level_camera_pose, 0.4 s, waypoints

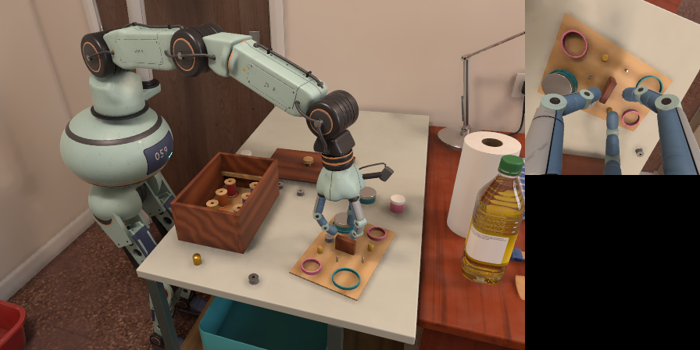R 139 551 678, 12 99 -8, -55 0 -83, 34, tips 0 -26 146, 21 12 145, -22 13 145. Base. Camera 1426, -3 52 85, 100 7 0
R535638420512599492445500417034t500500500i500500500m500500500 B500500500

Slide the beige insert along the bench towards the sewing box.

R534642420512599492445500417039t500501501i501501501m500500501 B499500500
